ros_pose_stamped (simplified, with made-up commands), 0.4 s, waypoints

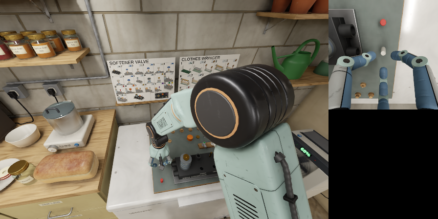R 402 168 81, 0 0 -100, 50 87 0, 36, tips 0 -25 147, 23 13 147, -22 14 147. Base. Camera 56 197 704, 77 -12 -63, -15 -99 0
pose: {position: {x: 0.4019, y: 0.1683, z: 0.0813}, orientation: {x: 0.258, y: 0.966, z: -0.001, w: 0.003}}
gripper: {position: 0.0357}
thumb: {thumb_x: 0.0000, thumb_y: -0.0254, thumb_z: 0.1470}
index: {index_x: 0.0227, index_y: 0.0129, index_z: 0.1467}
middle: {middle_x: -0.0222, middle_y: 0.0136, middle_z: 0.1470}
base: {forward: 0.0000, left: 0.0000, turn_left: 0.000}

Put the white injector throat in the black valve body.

pose: {position: {x: 0.4016, y: 0.1682, z: 0.0493}, orientation: {x: 0.259, y: 0.966, z: -0.001, w: 0.002}}
gripper: {position: 0.0206}
thumb: {thumb_x: 0.0000, thumb_y: -0.0199, thumb_z: 0.1455}
index: {index_x: 0.0161, index_y: 0.0098, index_z: 0.1455}
middle: {middle_x: -0.0165, middle_y: 0.0096, middle_z: 0.1455}
base: {forward: -0.0001, left: 0.0000, turn_left: 0.000}
